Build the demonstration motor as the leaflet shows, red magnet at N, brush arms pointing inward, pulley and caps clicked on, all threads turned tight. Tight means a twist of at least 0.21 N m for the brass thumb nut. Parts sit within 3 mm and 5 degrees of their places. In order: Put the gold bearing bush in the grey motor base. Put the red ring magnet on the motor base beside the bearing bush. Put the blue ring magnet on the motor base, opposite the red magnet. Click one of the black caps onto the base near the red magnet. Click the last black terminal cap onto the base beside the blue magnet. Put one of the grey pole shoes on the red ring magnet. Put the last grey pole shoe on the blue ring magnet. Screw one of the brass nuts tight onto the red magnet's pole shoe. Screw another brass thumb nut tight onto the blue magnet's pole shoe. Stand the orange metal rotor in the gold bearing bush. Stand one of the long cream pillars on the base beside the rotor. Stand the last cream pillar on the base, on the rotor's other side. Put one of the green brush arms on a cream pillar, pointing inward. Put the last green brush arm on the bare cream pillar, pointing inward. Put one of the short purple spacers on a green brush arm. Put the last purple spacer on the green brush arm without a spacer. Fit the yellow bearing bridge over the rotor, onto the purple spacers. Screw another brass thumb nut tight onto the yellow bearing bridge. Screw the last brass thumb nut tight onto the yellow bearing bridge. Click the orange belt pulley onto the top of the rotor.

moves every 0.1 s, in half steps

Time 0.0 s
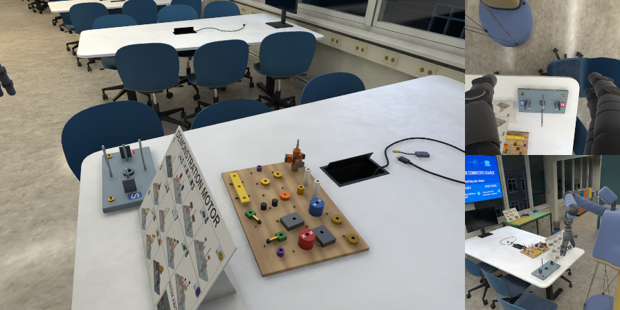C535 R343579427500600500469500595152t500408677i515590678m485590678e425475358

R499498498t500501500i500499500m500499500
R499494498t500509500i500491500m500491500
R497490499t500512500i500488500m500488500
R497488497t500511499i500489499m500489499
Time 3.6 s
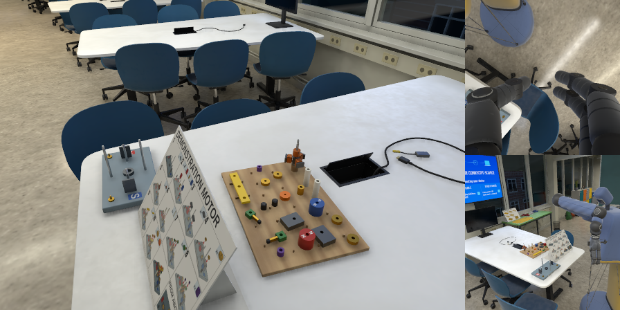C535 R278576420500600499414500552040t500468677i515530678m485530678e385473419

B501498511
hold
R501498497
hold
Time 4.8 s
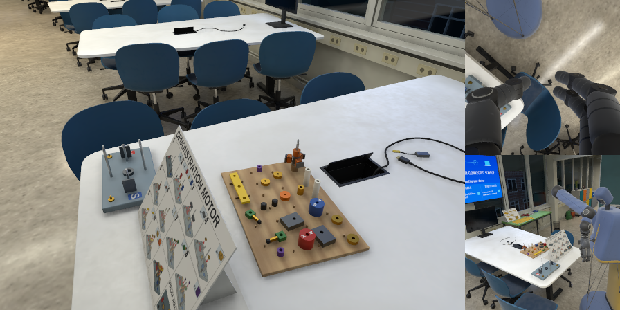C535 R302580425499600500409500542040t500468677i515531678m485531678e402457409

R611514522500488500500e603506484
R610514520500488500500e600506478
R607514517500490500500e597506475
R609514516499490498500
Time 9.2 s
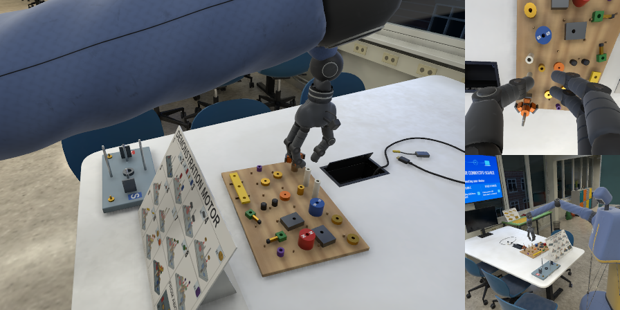C535 R547624427495600499406495467027t500474677i515524678m485524678e517503329

R502500499
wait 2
R497496499
hold
R496496502
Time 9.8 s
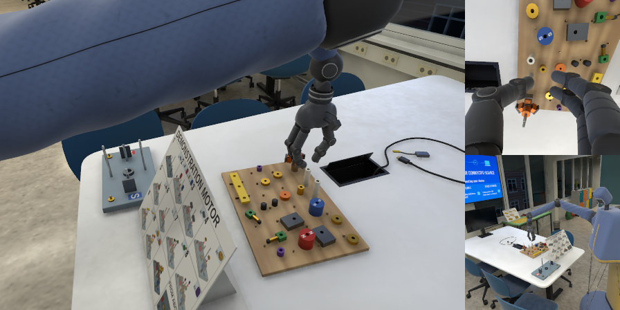C535 R547624427496600499406496467027t500474677i515524678m485524678e517503329

R495494503
hold
R496496500
hold
hold
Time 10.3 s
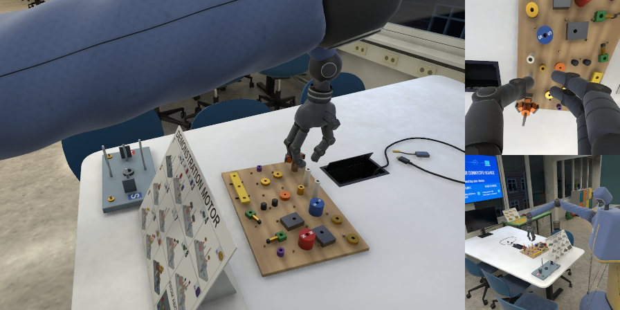C535 R546624428496600499406496467027t500474677i515524678m485524678e517503329

R496512500
R494532501
R496550500
R496556502
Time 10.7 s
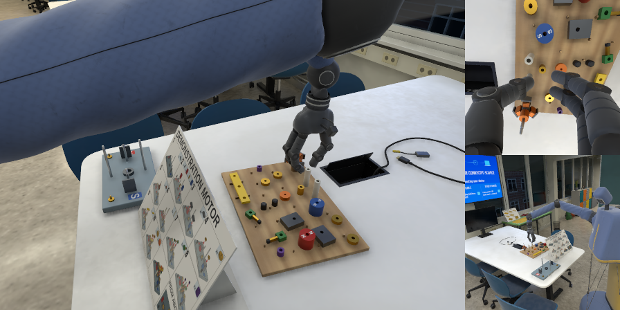C535 R546630428496600499406496467027t500474677i515524678m485524678e518507330

R496560500500500500500e508554514
R496558500e509562511
R497556497e507552510
R497552497t500504500i500497500m500497500e503538512
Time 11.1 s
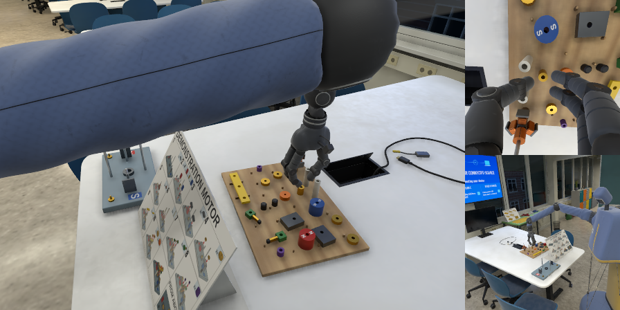C535 R546644428496600498406495467027t500474677i515524678m485524678e519516332

R496538500t500505500i500496500m500496500
R496526500t500505500i500496500m500496500
R497512499t500505500i500496500m500496500
Rt500505500i500496500m500496500
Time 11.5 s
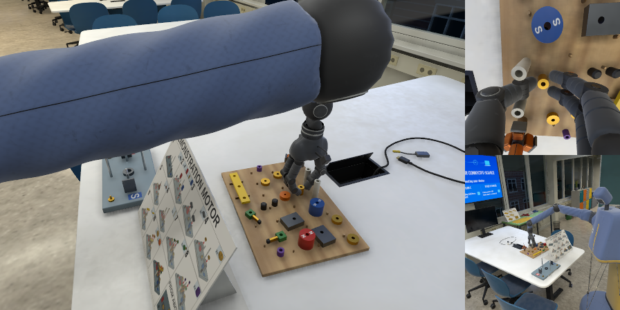C535 R545651428496600498406496467017t500480677i515520678m485520678e519520333

Rt500505500i500496500m500496500
Rt500505500i500496500m500496500
Rt500501500i500496500m500496500
Ri500499500m500501500
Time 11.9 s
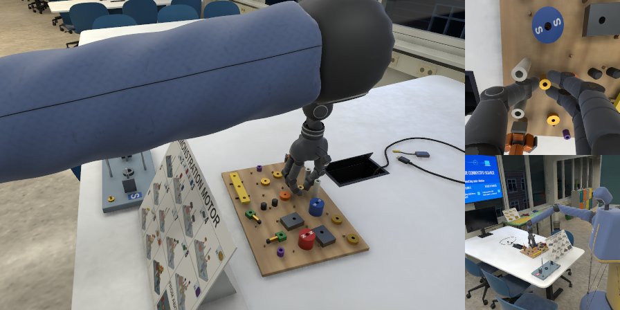C535 R546651428496600499406496467010t500484677i515516678m485516678e519520333

R497494499t500506498i500498499m500497499
R497486499t500511496i500495498m500494498
R497472499t500512495i500493497m500492497
R494458501500498500500
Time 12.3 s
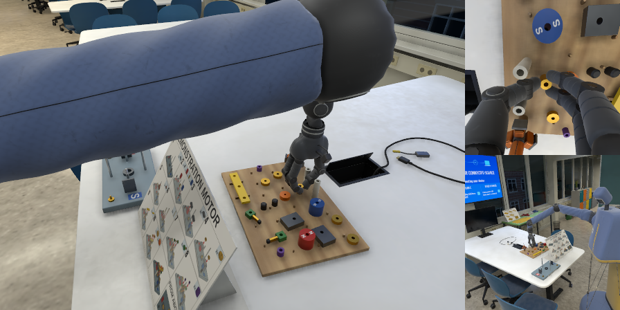C535 R546649428496600499406496467007t500486676i515515678m485516678e520519332

R487446501500494500500t500510496i500492497m500491497
R473432504500490500500
R457420507500486500500e492458502
R438418509498482501500t500510496i500492497
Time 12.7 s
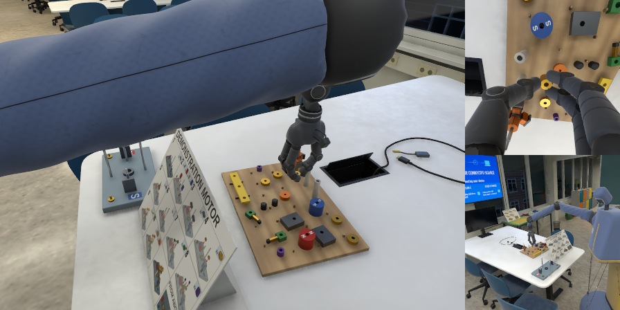C535 R541636429496600499408496461006t500487676i515515677m485515678e519512330

R424418511498480501500t500511495i500491497m500491497
R412424514498482501500
R406430517500482500500
R402438516498482501500e487466515
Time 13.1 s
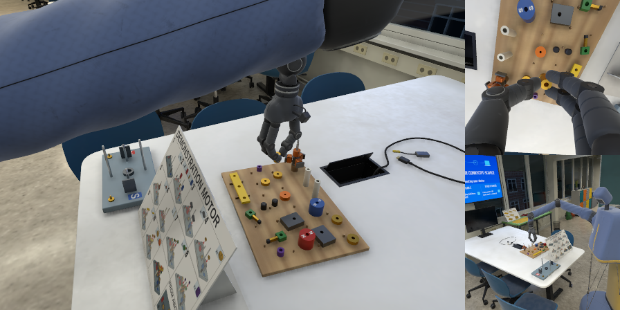C535 R524620432497600499414497449005t500487676i515515678m485515678e517503329

R397442516498482501500e485466520
R395446520498484501500e483468525
R396452517499484503500e483472525
R394456518499484503500
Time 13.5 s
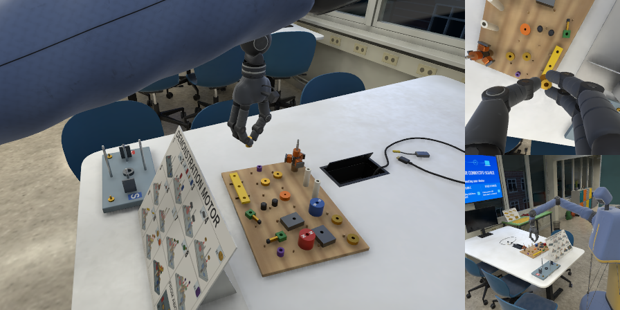C535 R503609436497600498421497438005t500487676i515515678m485515678e513495332

R392460519499484503500e475462536
R390466520500484500500e467450539
R388466519500482500500e468456541
R388474519499482503500e474476543
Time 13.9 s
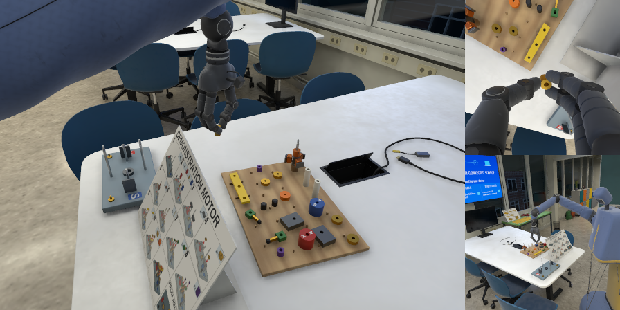C535 R481602440498600498429497429005t500487676i515515678m485515678e507485340

R388478519499484503500e475484547
R388486519501484502500e474488549
R386488519501482502500t500509496i500493497m500492497e471490553
R383496518499482503500t500511496i500492497m500491497e468494559
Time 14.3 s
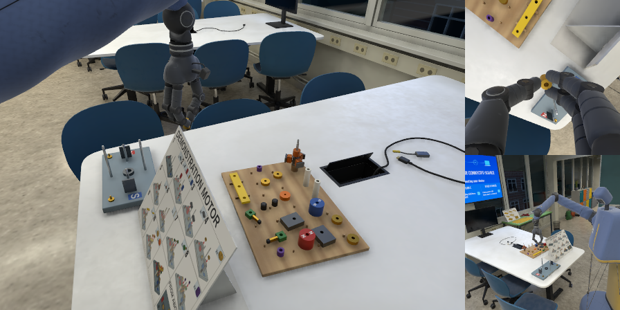C535 R458599444498600498438497421005t500487676i515515678m485515678e501481350

R383500518499482503500t500511495e465498562
R388510519500484500500t500510496m500492497e466502564
R389518518500482500500t500509496i500493497m500493497e465508567
R392530519501482502500t500507497i500494498m500494498e464516569
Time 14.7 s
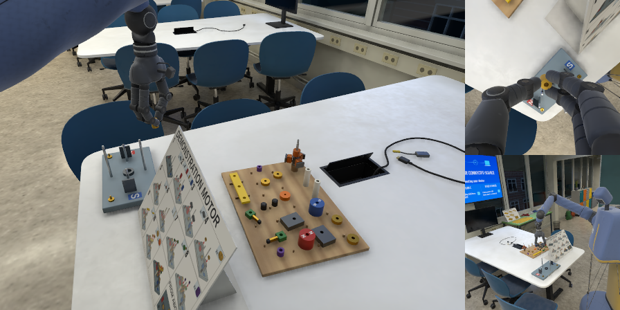C535 R435601448498600497449496414005t500487676i515515677m485515678e492480365

R396542519501482502500e465524571
R406558515501482502500t500509496m500493497e465534571
R415568512501482502500t500510496i500492497m500492497e467542568
R430584510501482502500t500511495i500491497m500491496e472552563
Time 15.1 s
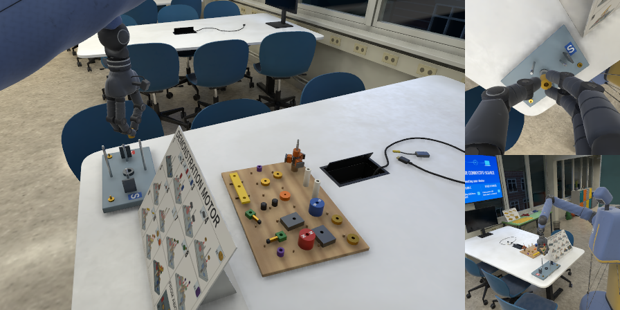C535 R415613452498600496461496408006t500487676i515515678m485515678e484485380

R447590509501482502500e480562558
R465586505503486501500e496578544
R479576503503490501500m500491497
R489560501502492499500
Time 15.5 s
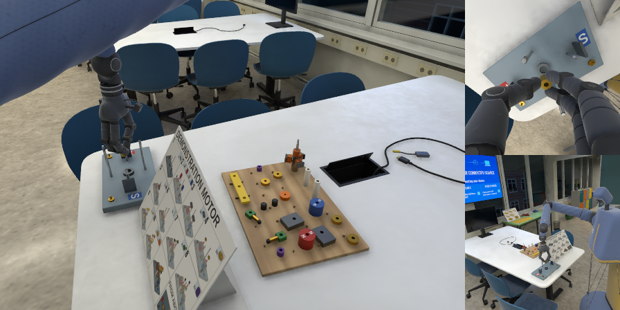C535 R407631453498600496471496404005t500487676i515514678m485515678e481499390

R496542500
R496520500
R497504499t500508497i500495498m500494498
hold
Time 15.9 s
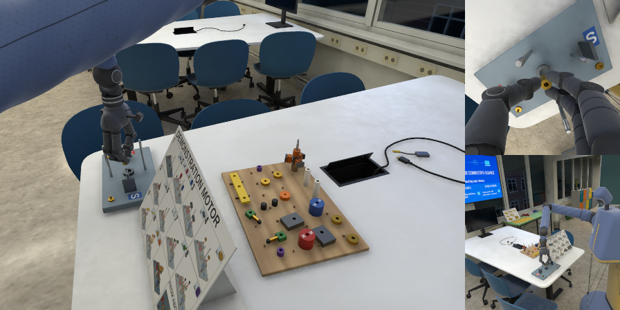C535 R406638453498600497473496404005t500487676i515514678m485515678e480503392

hold
R501512502496500502500t500508497i500494498
R501526502495500503500
R501534502492500502500
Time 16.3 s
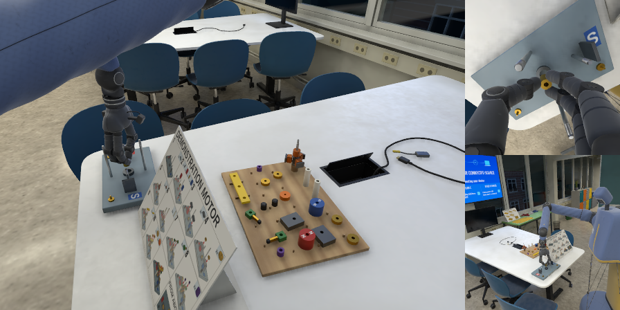C535 R407640453497600495473494404006t500487676i515515678m485515678e481505393

R500530500494500501500
R498520501496500500500
R497510499
R498502501
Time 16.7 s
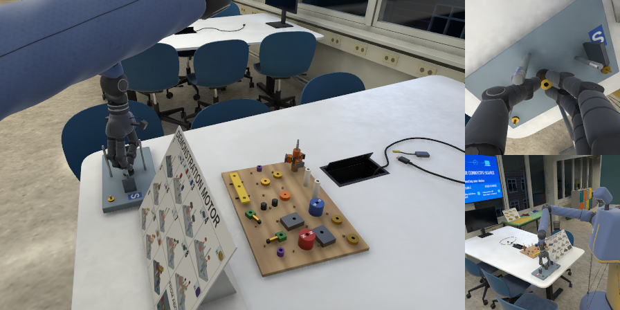C535 R407645453497600491473491404006t500487676i515515678m485515678e479509395

R499500503
R500498500
R501498497
R498498496
